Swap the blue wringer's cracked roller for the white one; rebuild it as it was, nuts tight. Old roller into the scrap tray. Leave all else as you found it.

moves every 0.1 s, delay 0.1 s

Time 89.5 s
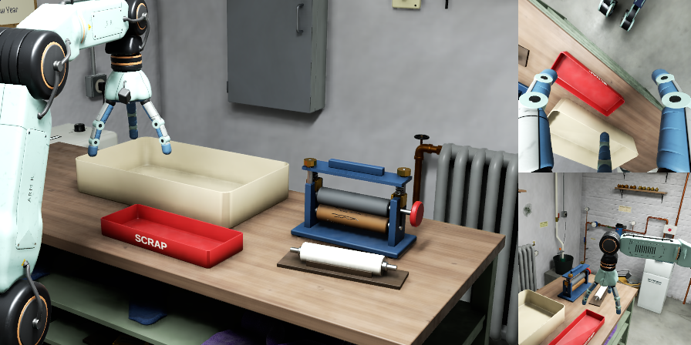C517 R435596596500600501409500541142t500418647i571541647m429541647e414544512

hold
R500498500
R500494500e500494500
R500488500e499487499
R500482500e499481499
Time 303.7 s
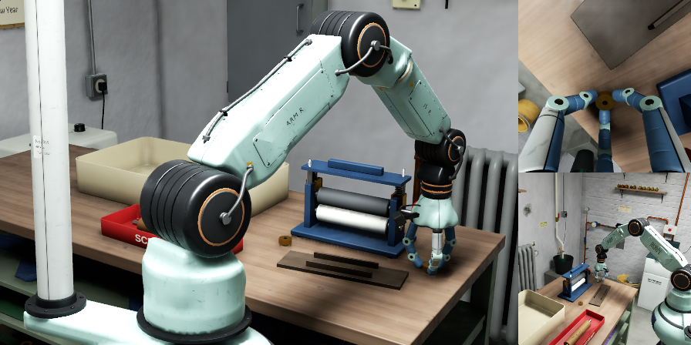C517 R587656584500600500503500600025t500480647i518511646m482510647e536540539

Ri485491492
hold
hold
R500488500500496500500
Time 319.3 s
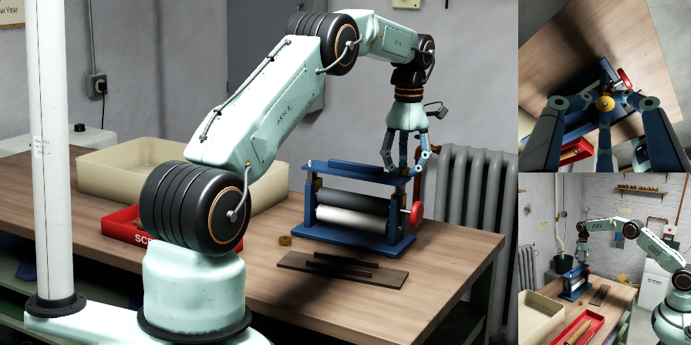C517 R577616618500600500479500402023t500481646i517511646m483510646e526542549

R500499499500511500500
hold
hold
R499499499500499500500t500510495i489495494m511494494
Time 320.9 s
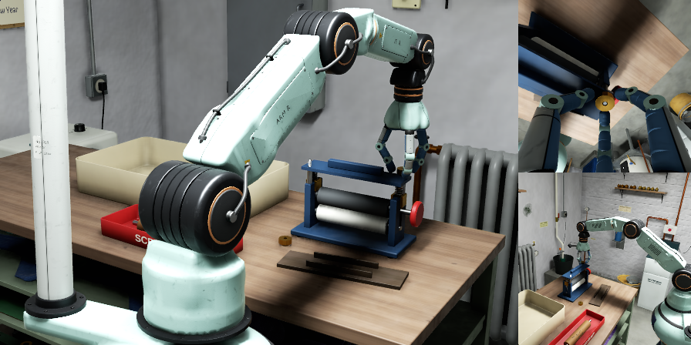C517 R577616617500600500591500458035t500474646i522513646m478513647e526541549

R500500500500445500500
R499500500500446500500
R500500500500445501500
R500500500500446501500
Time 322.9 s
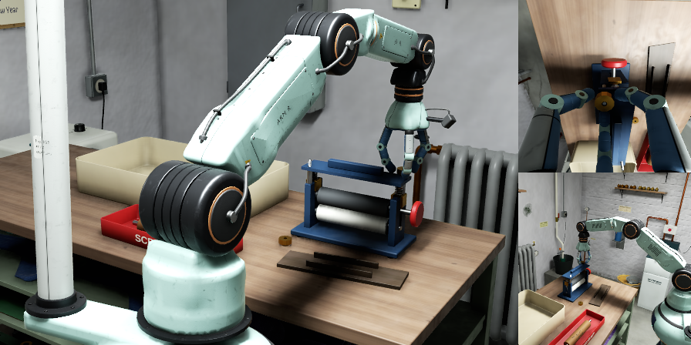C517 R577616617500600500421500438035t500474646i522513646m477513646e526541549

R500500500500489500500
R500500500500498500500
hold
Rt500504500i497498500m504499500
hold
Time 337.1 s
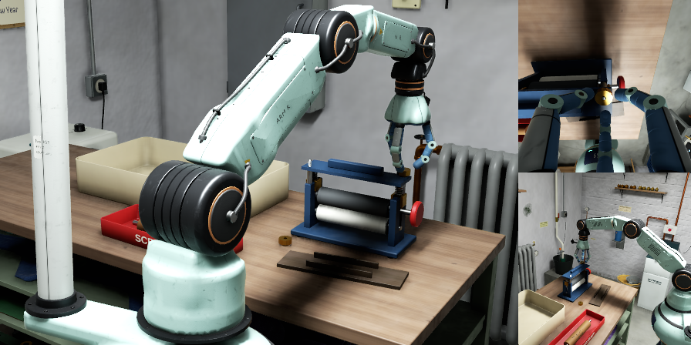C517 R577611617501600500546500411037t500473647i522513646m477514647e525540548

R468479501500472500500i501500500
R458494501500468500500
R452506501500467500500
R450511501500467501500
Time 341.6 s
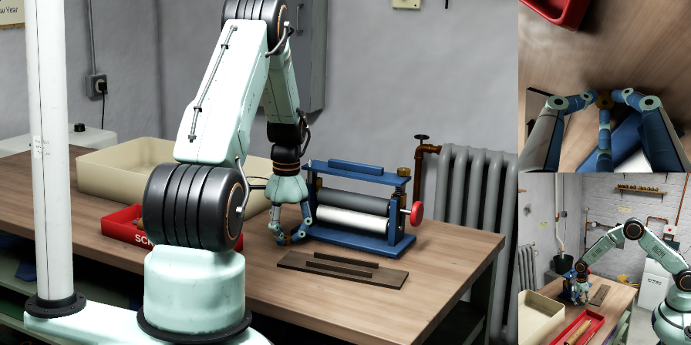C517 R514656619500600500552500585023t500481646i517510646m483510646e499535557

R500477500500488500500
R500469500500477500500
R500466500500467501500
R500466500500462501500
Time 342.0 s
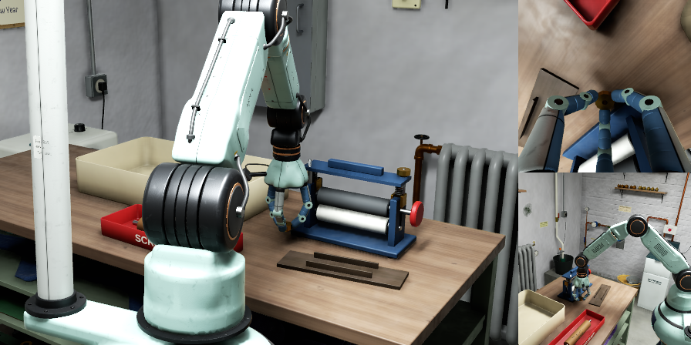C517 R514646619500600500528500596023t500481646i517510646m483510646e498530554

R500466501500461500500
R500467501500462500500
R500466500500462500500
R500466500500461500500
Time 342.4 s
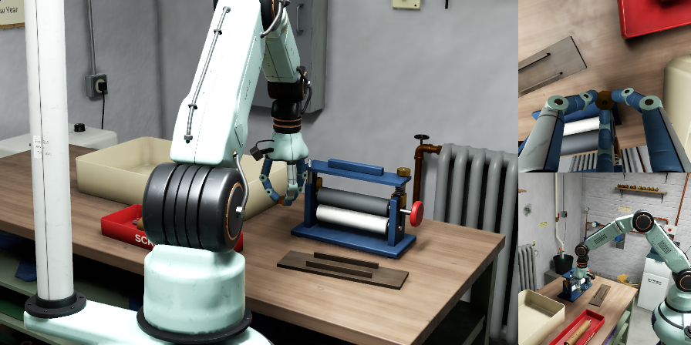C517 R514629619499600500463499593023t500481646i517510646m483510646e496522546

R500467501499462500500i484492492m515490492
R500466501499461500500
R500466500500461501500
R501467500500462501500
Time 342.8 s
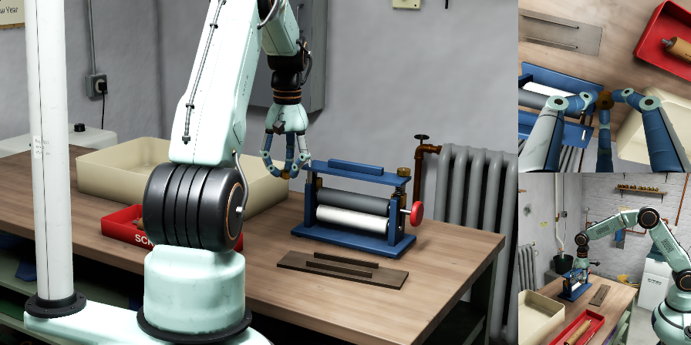C517 R514616619500600500422500563023t500481646i517510646m483510646e495519543

R502466502500461500500
R503468504500461500500
R505469507500462500500
R510473513500462500500
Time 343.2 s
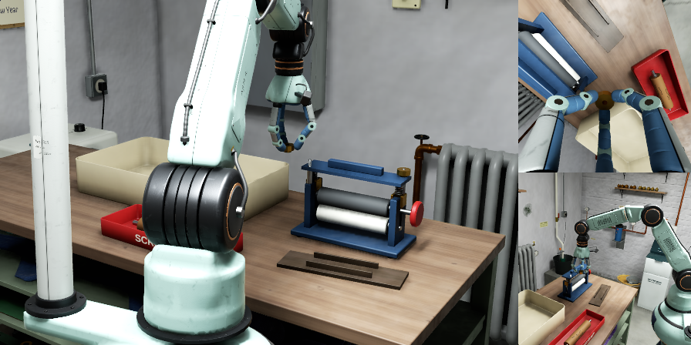C517 R515601620500600500400500508023t500481646i517510646m483510646e494516539

R515480518499461500500
R519491523499461500500
R521501524500462500500
R519511522501462500500
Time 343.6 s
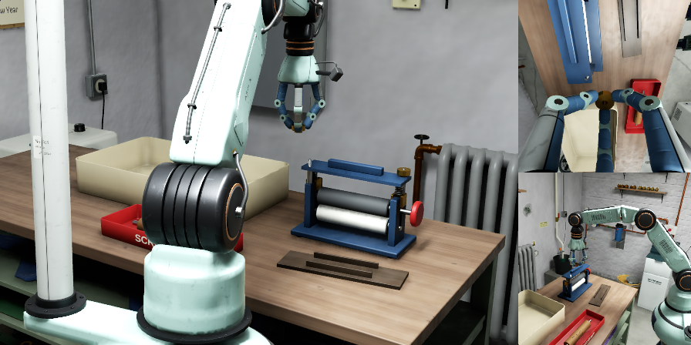C517 R523594630500600499416499446023t500481646i517510646m483510646e498524548

R516519519501462500500
R510523512500469500500
R505521505500478500500
R502513501501487500500
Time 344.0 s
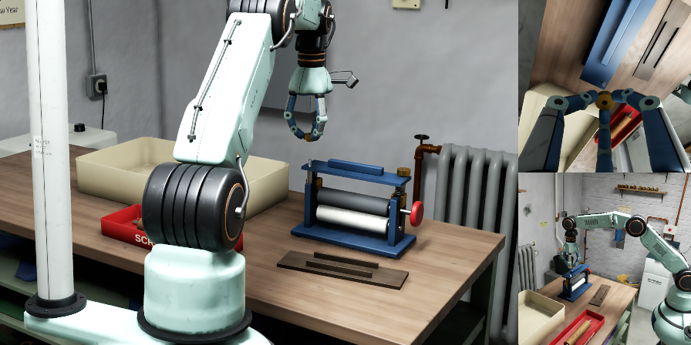C517 R528602635500600499447499415023t500481646i517510646m483510646e501531553

hold
R500500500500500500500
hold
hold
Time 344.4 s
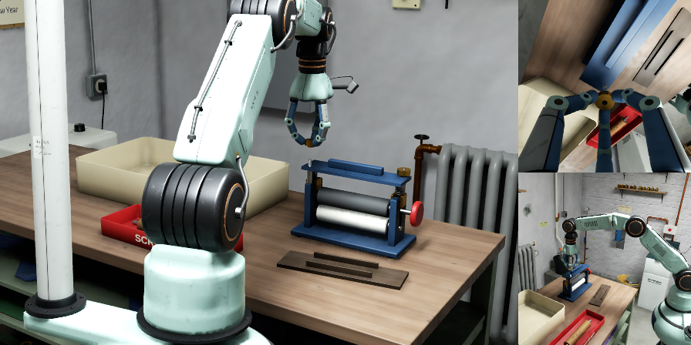C517 R528604635500600499453499411023t500481646i517510646m483510646e501532554

R499505499
R499511499
R500513500
R500512500501500500500
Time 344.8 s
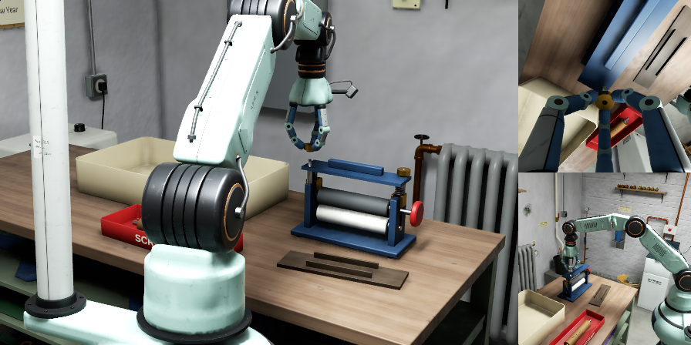C517 R528608635500600499453499412023t500481646i517510646m483510646e501532554

R500510499
R500507500
R500505500
R500505500
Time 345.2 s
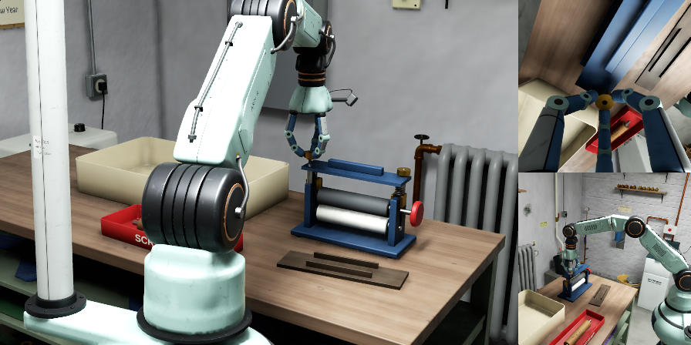C517 R528611635500600500453500412023t500481646i517510646m483510646e502532554

R500505500
R500506500
R500505500
R500505500
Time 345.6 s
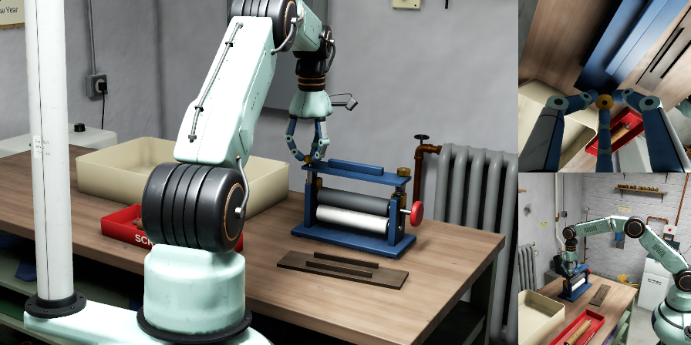C517 R528614635500600500453500412023t500481646i517510646m483510646e502533555

hold
hold
R500501500500509500500
R500501500500520500500
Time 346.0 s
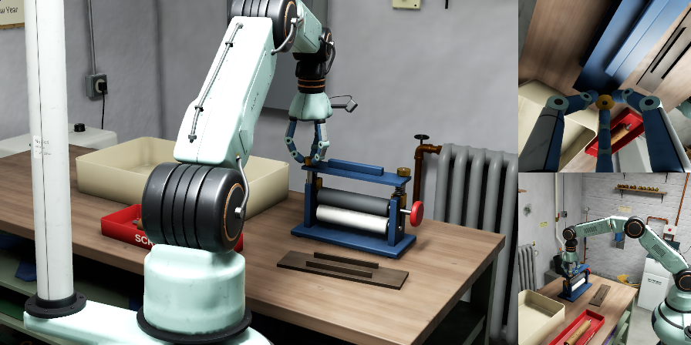C517 R528614635500600500452500412023t500481646i517510646m483510646e502533555

R500501500500535500500
R500501500500548500500
R500501500499552500500
R500501500499553500500
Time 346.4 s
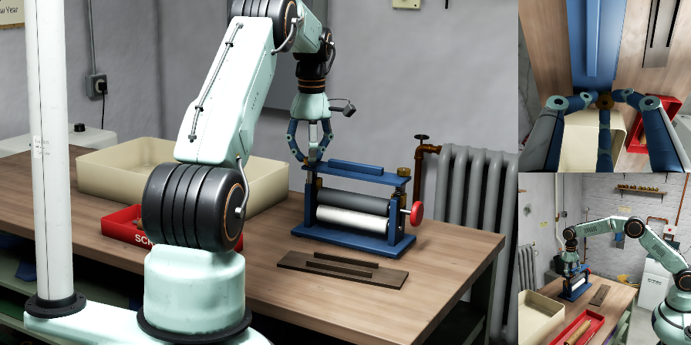C517 R528615635500600500411500453023t500481646i517510646m483510646e502533555

R500501500500555500500
R500501500500554500500
R500501500500555500500
R500501500500555500500
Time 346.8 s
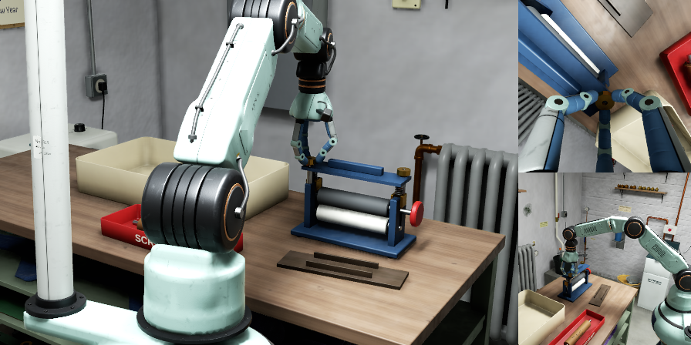C517 R528615635500600500406500534023t500481646i517510646m483510646e502533555

R500501500500554500500i484492491m514489492
R500501501500554500500
R500501501500554500500
R500501500500554500500
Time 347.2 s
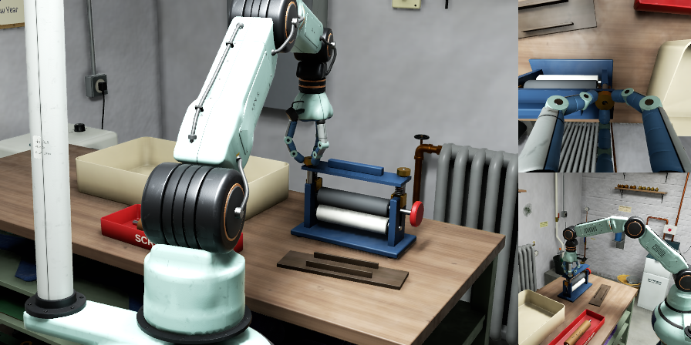C517 R528615635499600500461500592023t500481646i517510646m483510646e502533555

R500501500500555500500
R500501501500554500500
R500501501500554500500
R500501500500554500500
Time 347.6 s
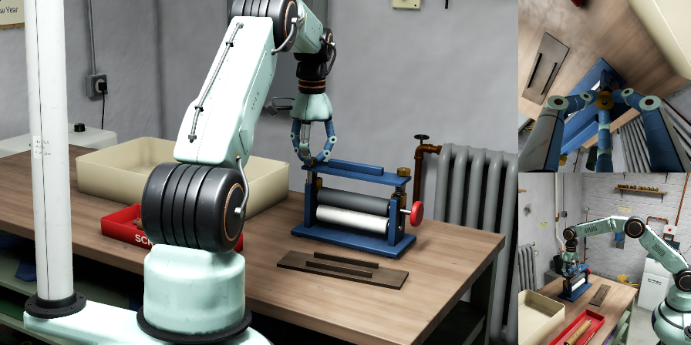C517 R528615635500600501551500586023t500480646i517510645m483509646e502533555

R500501500500554500500
R500501500500555500500
R500501500500554500500
R500501500500553500500
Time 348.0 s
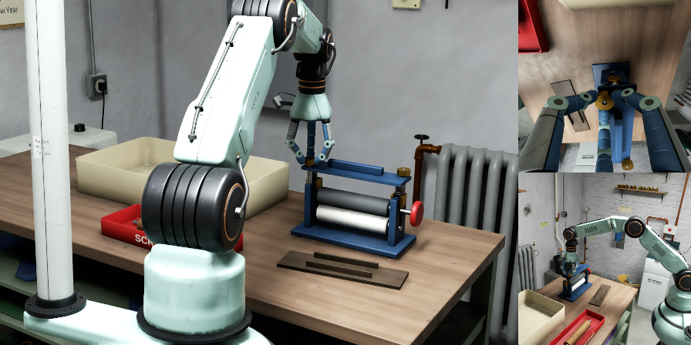C517 R528615635500600501595500531023t500481646i517510645m483509646e502533555

R500501500500554499500
R500501500500555499500
R500501500500555500500
R500501500500554500500
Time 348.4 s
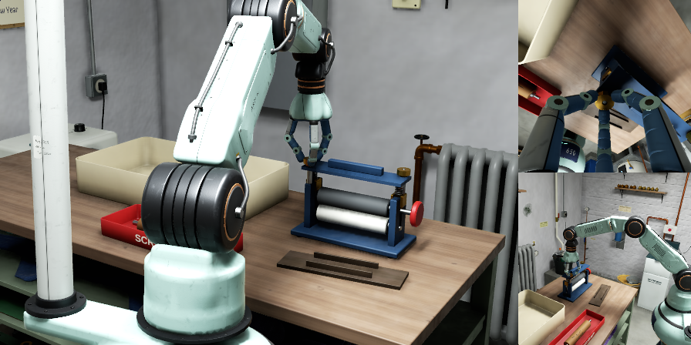C517 R528615635501600501587500451023t500481646i517510645m483509646e502533555

R500501500500554500500
R500501500500554500500t500513494i485492492m515491492
R500501500500553500500
R500501500499549499500
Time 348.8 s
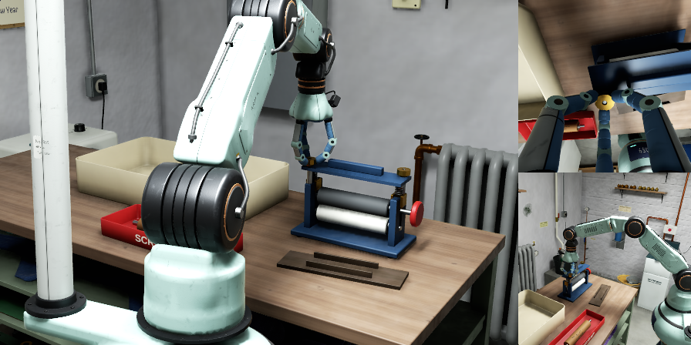C517 R528615635500600501524500403023t500481646i517510645m483510646e502533555

R500501500499532499500
hold
R500500500500502500500
hold
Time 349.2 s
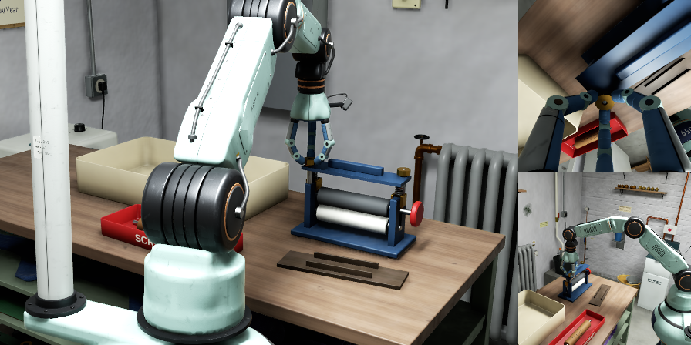C517 R528615635501600500485500401023t500481646i517510646m483510646e502533555

R500501500t500510496i488494494m511492495
R500501500500499500500t500503499i496498499m504497499
R500501500500497500500t500499500i501500500m499500500
R500501500500491500500t500497500i503501500m497502500
R500501500500483500500t500496500i503502500m497502500
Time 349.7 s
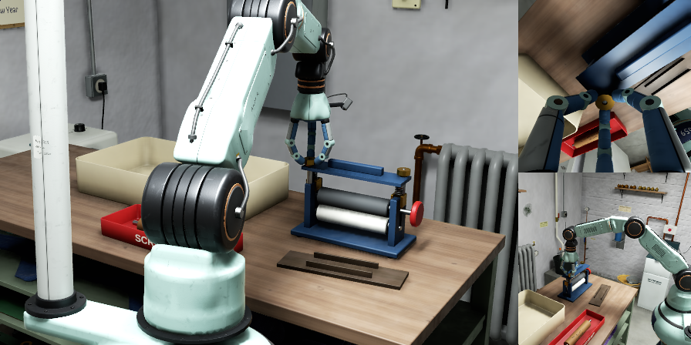C517 R528615635501600500487500401025t500480646i518510646m482510647e502533555

R500500500500468500500
R500500500500453500500
R500500500500447501500t500499500m498501500
R500500500500447501500t500499500i501501500
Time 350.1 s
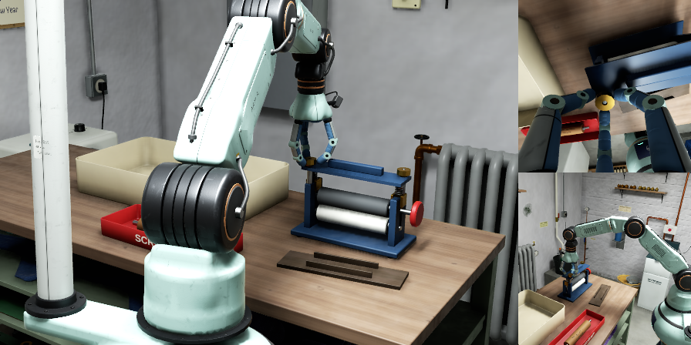C517 R528615635501600500534500406032t500476646i521512646m479512647e502533555

R501500500500445500500t500499500
R500500500500446500500t500499500
R500500500500445501500
R500500500500445501500
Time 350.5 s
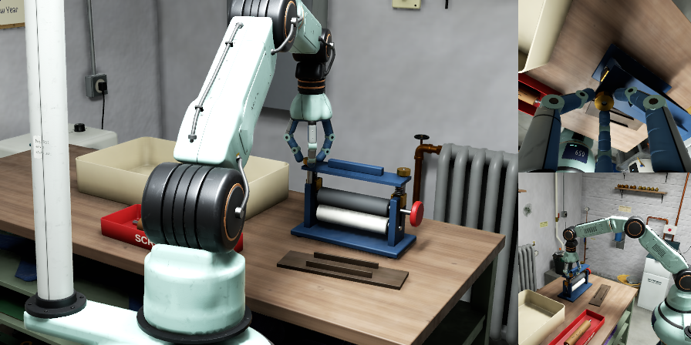C517 R528615635501600500592500460034t500475646i522513646m478513647e502533555

R500500500500446500500
R500500500500446500500
R500500500500445501500
R500500500500446501500
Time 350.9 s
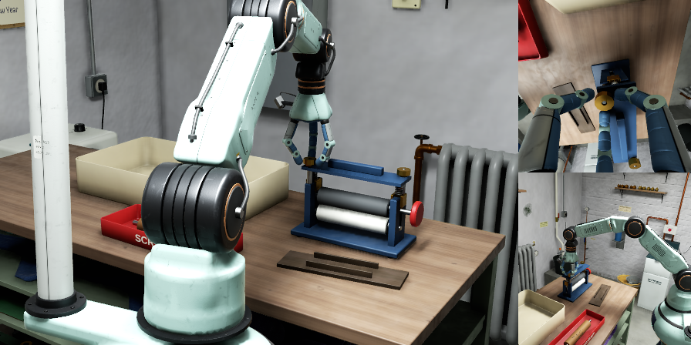C517 R528615635500600500586500551035t500475646i522513646m478513647e502533555

R500500500500445500500
R500500500500445500500
R500500500500445500500
R500500500500447501500
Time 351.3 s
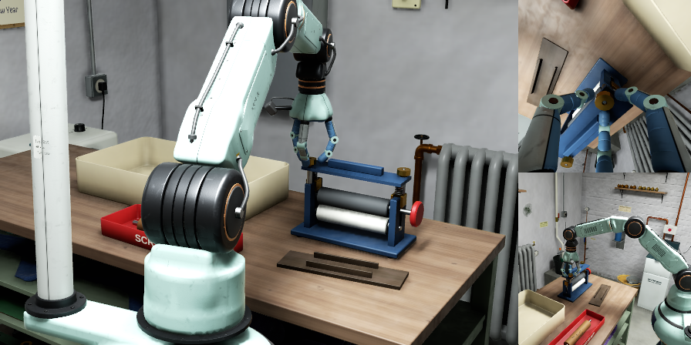C517 R528615635500600500530500595035t500475646i522513646m478512647e502533555

R500500500500446501500
R500501500500445500500
R500500501500446500500
R500500501500445500500
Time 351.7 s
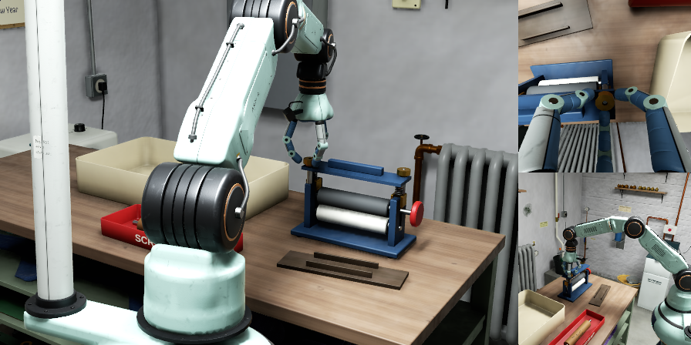C517 R528615635499600500441500581035t500475646i522513646m478512647e502534555

R500500500500446500500
R500500500500446500500
R500500500500446500500
R500500500500445501500
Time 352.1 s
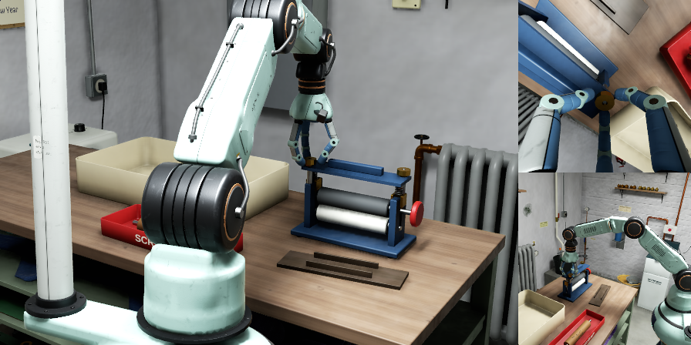C517 R528615635500600499403500522035t500475646i522513646m478512647e502534555

R500499500500446501500
R500500500500446500500
R500500500500446500500
R500500500500450500500
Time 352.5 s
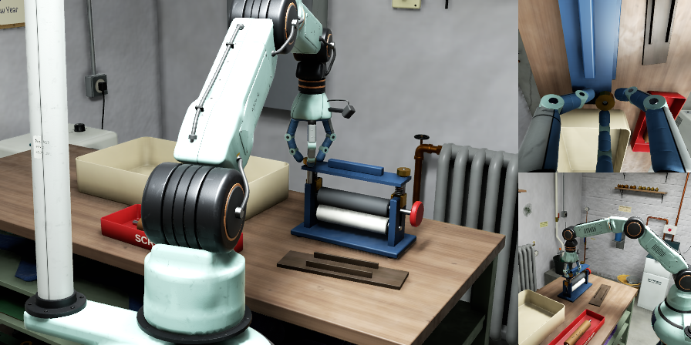C517 R528615635500600499418500442035t500475646i522513646m478512647e502534555

R500500500500469500500
R500500500500489500500
hold
hold
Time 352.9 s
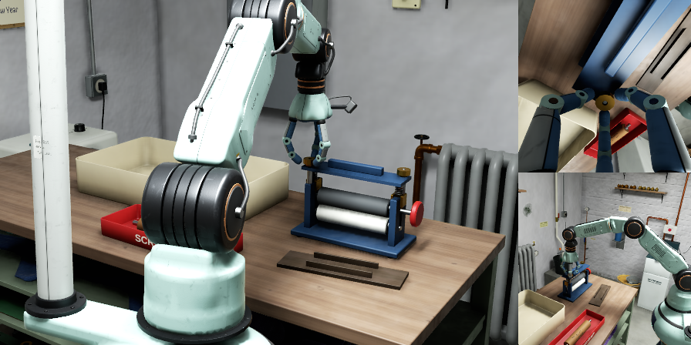C517 R528615635501600499455500411035t500475646i522513646m478512647e502534555

hold
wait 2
R501500500
hold
hold
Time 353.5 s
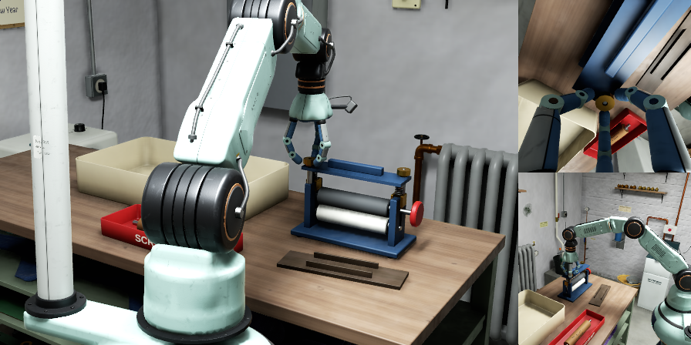C517 R528615635501600499455500411035t500475646i522513646m478512647e502534555

hold
Rt500505500i497498500m504498500
hold
Rm504498500
Rt500505500i497498500m501500500
Rt500505500i497498500
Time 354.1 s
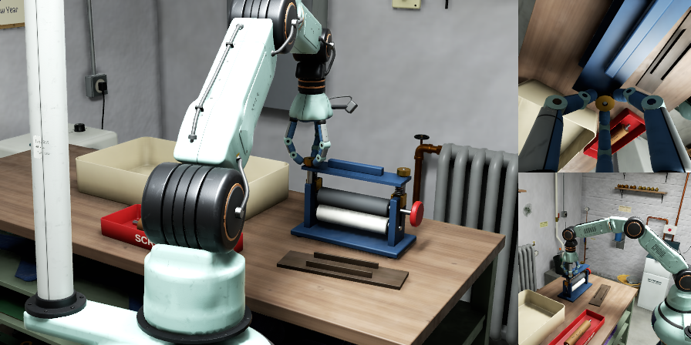C517 R528615635501600499455500411028t500479647i519511646m480511647e502534555

Rt500499500i499499501
Rt500504498i495497498m508495497
Rt500508496i490494495m513492494
R500500500500505500500t500510496i489494494m514492494
R500500500500514500500m512493494
R500500500500527500500i489496495
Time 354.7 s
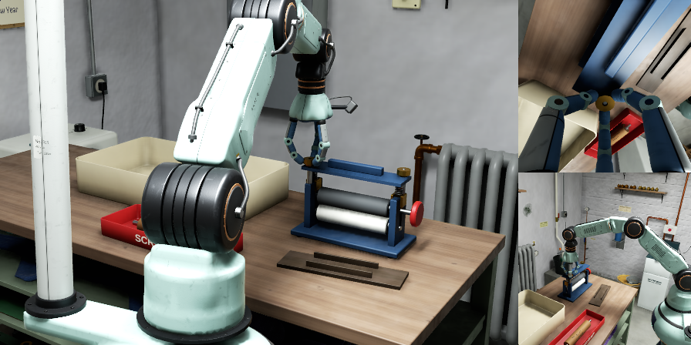C517 R528615635501600499452500412025t500481646i518509646m482510647e502534555

R500500500500542500500
R500500500500550500500i488497495
R500500500500553499500i487497494m512491494
R500500500500554499500t500510495i485496493m513490493
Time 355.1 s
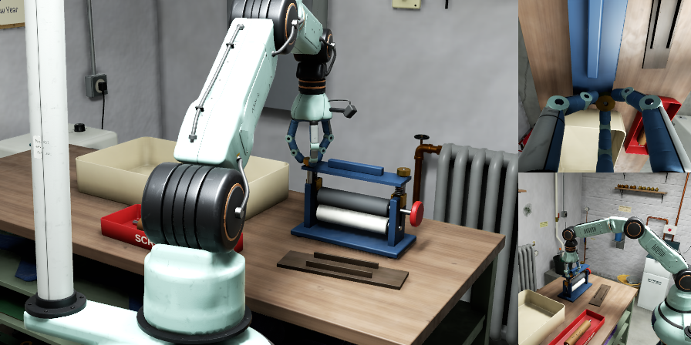C517 R528615635500600499412500453024t500481646i519509646m482511646e502534555

R500500500500555500500t500511495i484495492m515489492
R500500500500555500500i483494492
R499500501500554500500t500511495
R499500501500554500500
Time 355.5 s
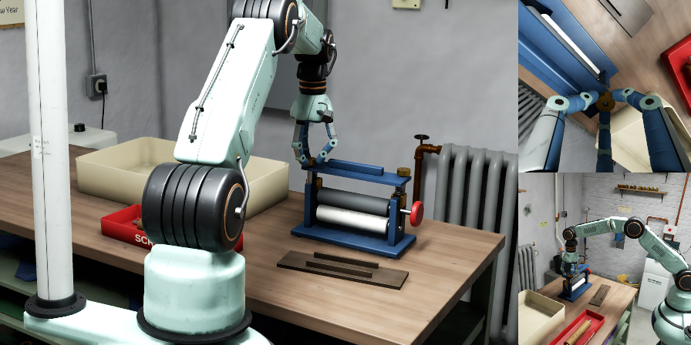C517 R528615635500600499406500533024t500482646i518509646m482511646e502534555

R500500501500554500500
R500500501500554499500
R500500501500554499500
R500500501500554500500t500512494i483495492
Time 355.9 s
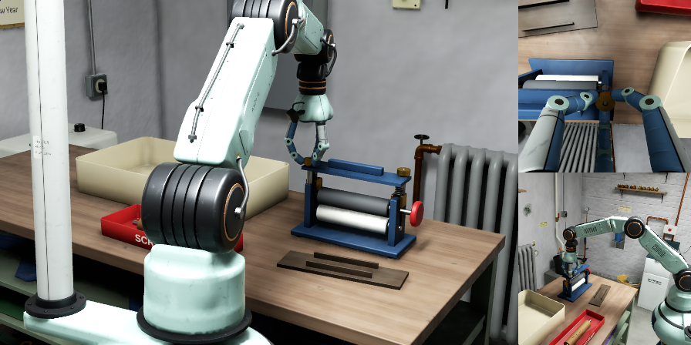C517 R528615635500600500460500592024t500481646i518509646m482510646e502533555

R501500501500555500500
R501500501500554500500
R501500501500554500500
R501500501500554499500
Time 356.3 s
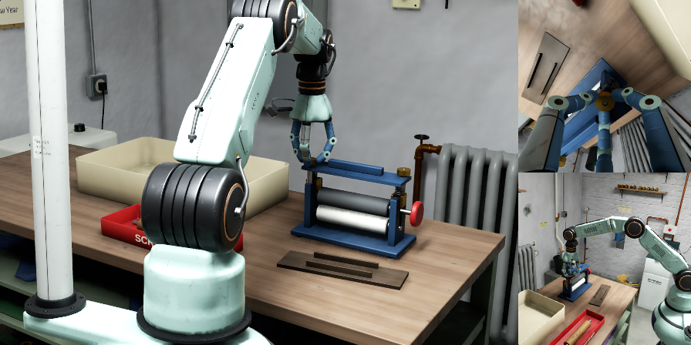C517 R528615635499600500541500591024t500481646i518509646m482510646e502533555

R501500501500554499500i483496492
R501500501500554500500
R502500500500554500500
R502500500500554499500
